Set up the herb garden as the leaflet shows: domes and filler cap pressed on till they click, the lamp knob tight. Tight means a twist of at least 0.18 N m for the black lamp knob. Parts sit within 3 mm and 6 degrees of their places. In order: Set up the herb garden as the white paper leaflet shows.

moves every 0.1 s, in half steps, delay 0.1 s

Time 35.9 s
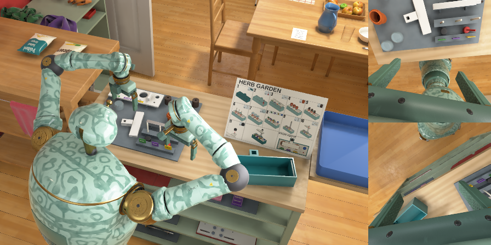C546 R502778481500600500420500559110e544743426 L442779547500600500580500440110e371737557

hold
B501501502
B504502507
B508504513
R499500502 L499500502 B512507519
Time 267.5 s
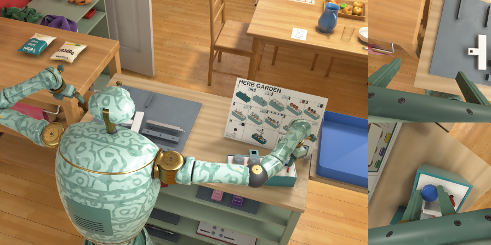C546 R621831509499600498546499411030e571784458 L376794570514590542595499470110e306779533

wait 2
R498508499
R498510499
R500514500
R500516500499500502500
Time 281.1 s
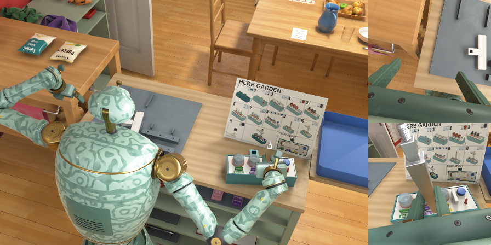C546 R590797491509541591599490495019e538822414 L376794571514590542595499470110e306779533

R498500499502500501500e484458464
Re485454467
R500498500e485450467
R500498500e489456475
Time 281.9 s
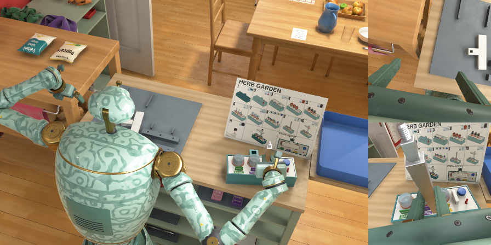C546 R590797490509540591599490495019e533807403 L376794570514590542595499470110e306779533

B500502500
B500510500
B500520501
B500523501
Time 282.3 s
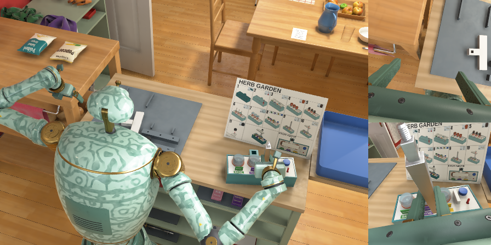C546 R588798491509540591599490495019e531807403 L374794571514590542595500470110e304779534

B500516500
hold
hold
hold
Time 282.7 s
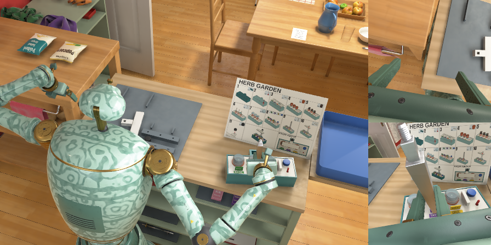C546 R582797493509540591599490495019e525807405 L368794573514590542595499470110e298779536

hold
hold
hold
hold
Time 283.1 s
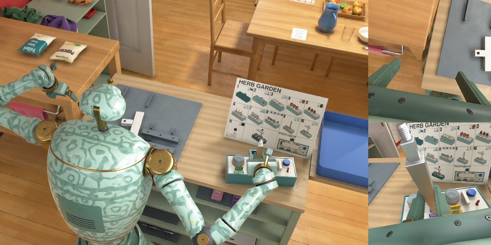C546 R582797493509540591599490495019e525807405 L368794573514590542595499470110e298779536

hold
hold
R500500500
R498508504
R497514507498502499500
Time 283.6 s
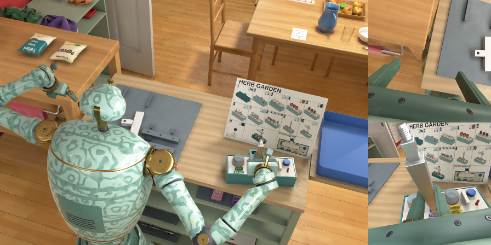C546 R582797493509540591599490495019e525807405 L368794573514590542595499470110e298779536

R497514505
R498512499
R499508497
R500504500
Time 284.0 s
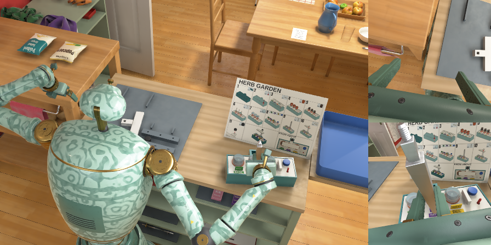C546 R582800494510541591599489494019e524808405 L368794573514590542595499470110e298779536

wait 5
R498498499
hold
hold
hold
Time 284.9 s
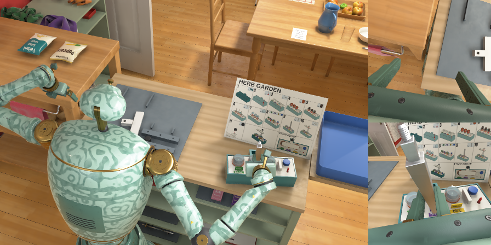C546 R582801494510541591599489494019e524808405 L368794573514590542595499470110e298779536

R502482525
R504468554
R508472583499500497500e556482532
R510490597e561486544
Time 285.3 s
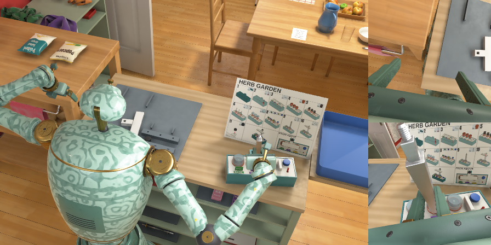C546 R582797502510541591599489494019e528806407 L368794573514590542595499470110e298779536

R511516595e551492541
R509540581e536496532
R505554555500502500500e519502520
R503554532e508512512
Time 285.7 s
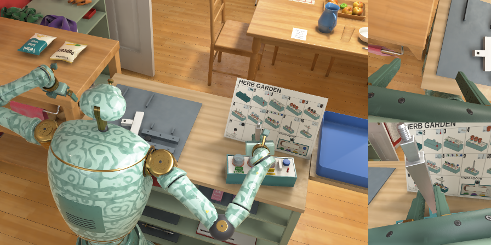C546 R584802521510541591599488495019e539803415 L368794573514590542595499470110e298779536

R502540514e500512504
R501524503
R499512497
R498506495
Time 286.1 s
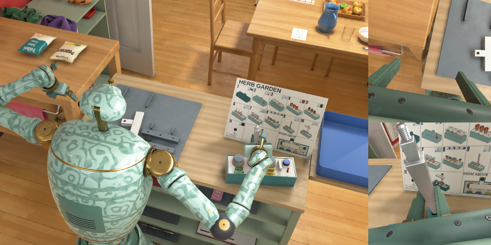C546 R585810524510541590599488494019e540805417 L368794573514590542595499470110e298779536

R494504493
R493502492
R495504496497500503500
R502506501493500506500
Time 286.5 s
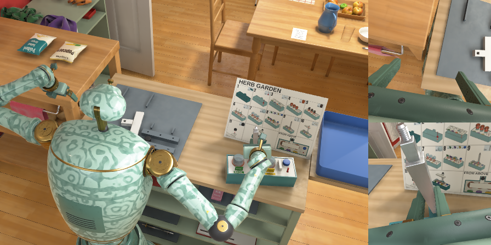C546 R584810523510541591599488494019e539806416 L368794573514590542595499470110e298779536

R508506506490500513500
R513506510486500516500
hold
R503500503
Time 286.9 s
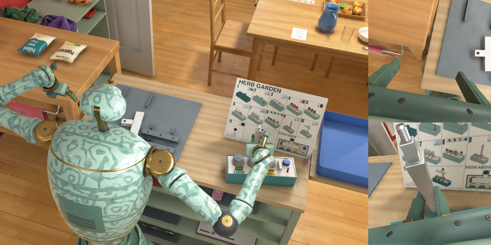C546 R586812525506549587600496495019e542802418 L368794573514590542595499470110e298779536

hold
hold
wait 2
R502516501499500502500
R504534502498500504500
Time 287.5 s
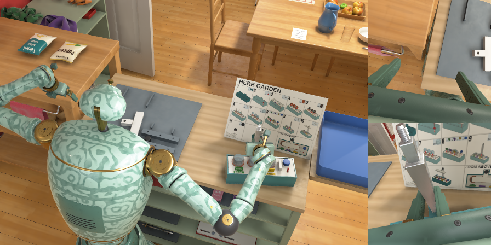C546 R586812525507549587600496495019e543801419 L368794573514590542595499470110e298779536

R504542502497500503500
R504538502
R502522501497502501500
R502506501
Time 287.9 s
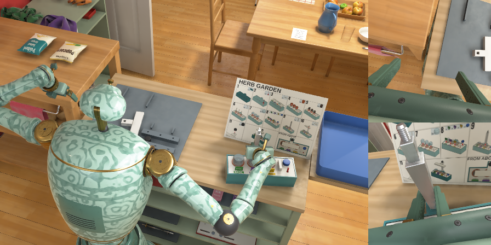C546 R586820525505551586600498495019e543802419 L368794573514590542595499470110e298779536

R500500500500500500500e499508502
hold
hold
R500500500500500500526
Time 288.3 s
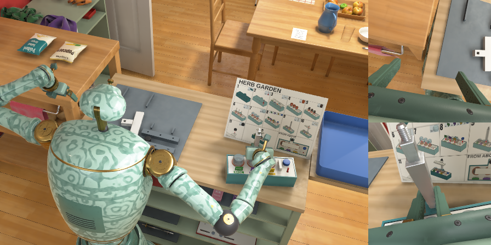C546 R586821526505551586600499495019e543802419 L368794573514590542595499470110e298779536

hold
hold
hold
R501498498
R499492488
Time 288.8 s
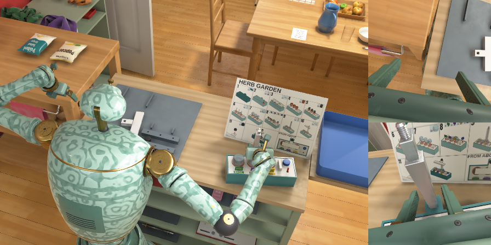C546 R586821526505551586600499495045e543802419 L368794573514590542595499470110e298779536

R498486475
R496480465
R497472463
R497454477
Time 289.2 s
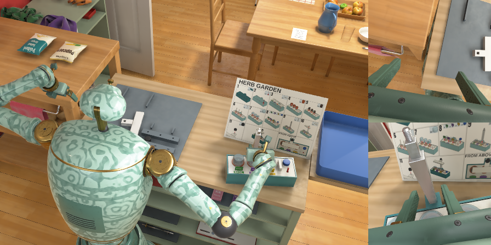C546 R586818521505551586600499494045e541802417 L368794573514590542595499470110e298779536

R500432491e507488503
R500412500
R497398501500498500500
R485394504498496499500
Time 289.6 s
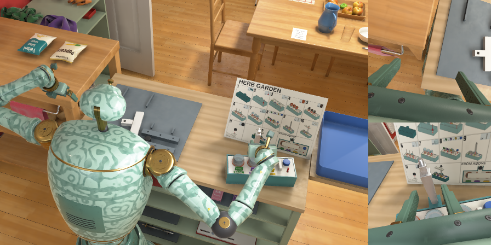C546 R586804518505551586600499494045e542799417 L368794573514590542595499470110e298779536

R471402511496492500500e528468526
R445430523489484499500e530472531
R420464536485478500500e530476536
R405498540483474499500
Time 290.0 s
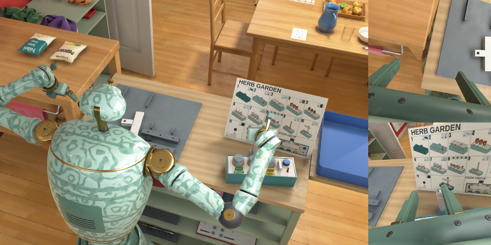C546 R579784521500555583600499501045e548792422 L368794573514590542595499470110e298779536

R400524540481472498500
R400536540481472498500
R403538539482472496500
R403538539483472494500e527488547
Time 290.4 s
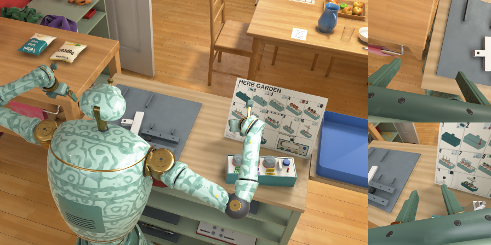C546 R559788530485566574598499520045e552787428 L368794573514590542595499470110e298779536

R403536539483472494500e529488557
R403536539481472493500e530482569
R405536538481474493500
R405536538484474492500
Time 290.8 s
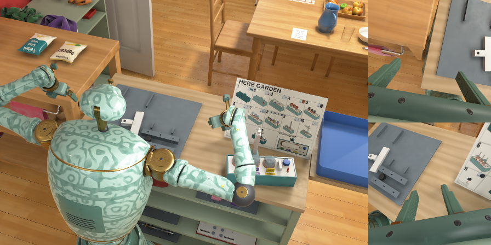C546 R538796539475576560591499540045e558784441 L368794573514590542595499470110e298779536

R405536538484472491500
R405536538485472489500
R407534539485472489500
R407534539485474489500e500482621
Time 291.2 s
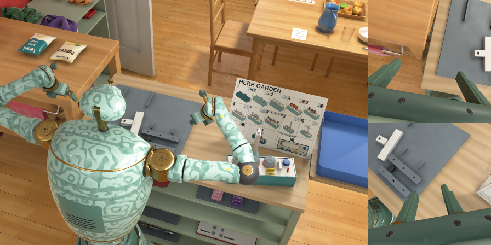C546 R517804547470585544581499558045e563780462 L368794573514590542595499470110e298779536

R408534537485474489500e488480622
R408534537488474488500e476484623
R407534539489472486500e465486625
R409534540489472486500e453484621
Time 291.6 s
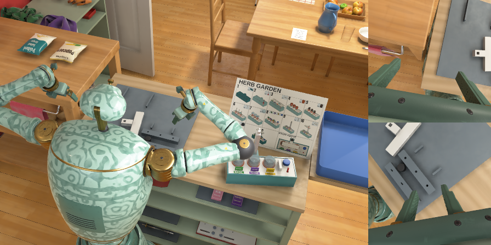C546 R497812556470591528568500573045e561776489 L368794573514590542595499470110e298779536

R411534541489474486500
R411534541491474485500
R409532540492472483500
R411532541492474483500
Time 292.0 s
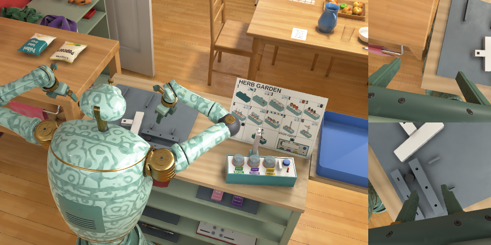C546 R477820565477596514551500586045e548773515 L368794573514590542595499470110e298779536

R410532542494474484500
R413532541494474484500
R413534541497474483500
R415538542497474483500
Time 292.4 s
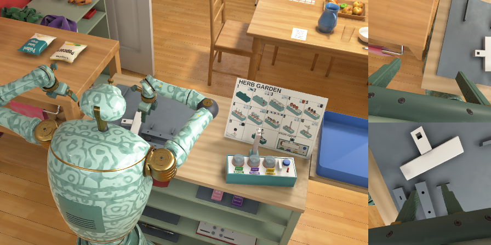C546 R458827574488599504533501594045e527771535 L368794573514590542595499470110e298779536

R420540540498474486500
R439540532499480488500
R464536521502488492500
R483524512
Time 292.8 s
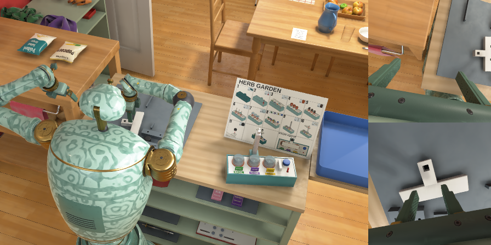C546 R441836582499600499515501599045e503772545 L368794573514590542595499470110e298779536

R495510506
hold
hold
hold
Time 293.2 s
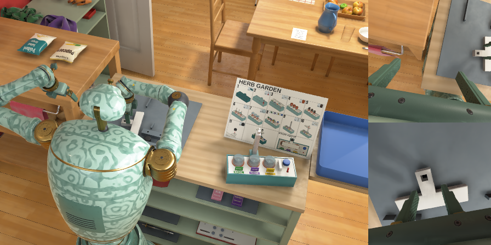C546 R439839583501600500513500599045e499774546 L368794573514590542595499470110e298779536

hold
R498504495500498500500
R495510491
R496520494500498500500
R498526499
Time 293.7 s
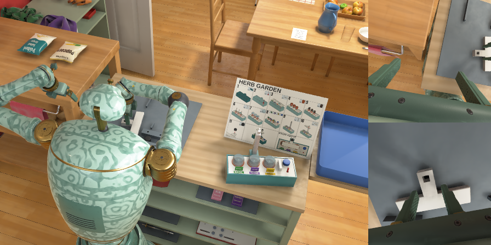C546 R438841582500600500512500599045e499775546 L368794573514590542595499470110e298779536

R500524500
R500520500
R501512498
R500506500
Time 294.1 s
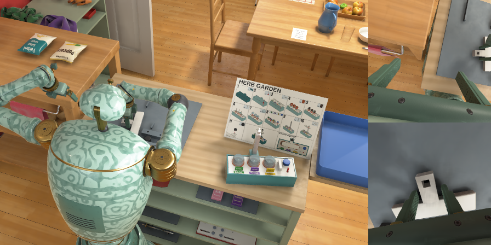C546 R438846582500600500512500599045e499778546 L368794573514590542595499470110e298779536

hold
hold
R501498498
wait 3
R500500500500500500460
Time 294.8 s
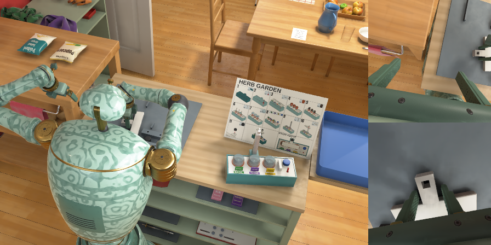C546 R438847582500600500512500599045e499778546 L368794573514590542595499470110e298779536

R500500500500500500460
R501500498500500500471
hold
R501482498
R499454497
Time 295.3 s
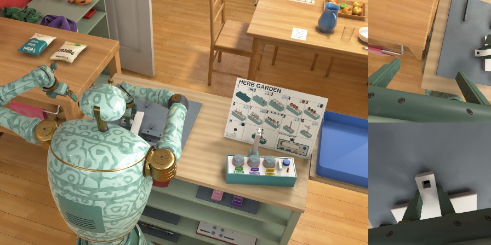C546 R438847582500600500512500599029e499778546 L368794573514590542595499470110e298779536

R513432491500504500500
R540426479501514498500
R565434468500522500500
R581446462498526499500
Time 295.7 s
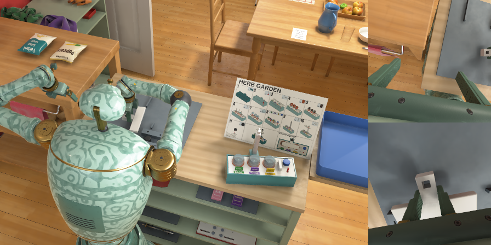C546 R442834580501600501516499599029e504770544 L368794573514590542595499470110e298779536

R587456459498528499500
R590460458498530499500
R591462456498530499500
R591462456498530499500
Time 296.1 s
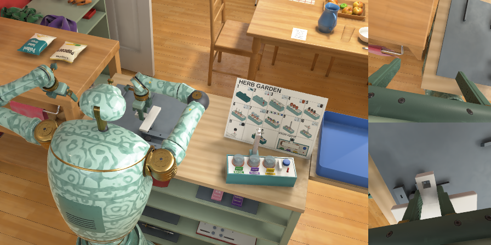C546 R460824572500600501536499593029e522764536 L368794573514590542595499470110e298779536

R593462455498530499500e578490437
R593462455498532499500
R593462457499532497500
R590464458499530497500
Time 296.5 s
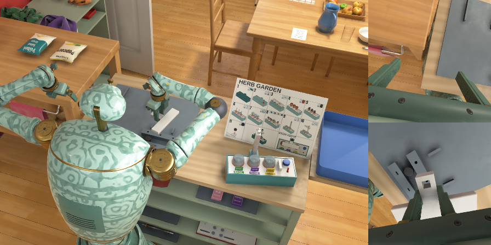C546 R479816563500600501556500583029e539761522 L368794573514590542595499470110e298779535

R591464456498530499500
R591464456498530499500
R591462456500530500500
R591462456500530500500
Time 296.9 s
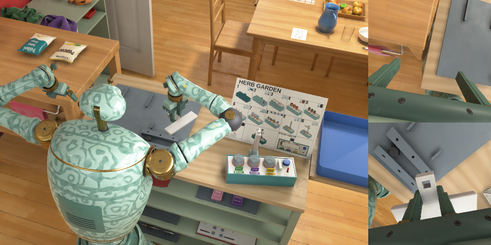C546 R499808554500600500573500568029e551760504 L368794573514590542595499470110e298779535

R591464456498530499500
R590464458499532497500
R592462458499532497500
R590462458498530499500
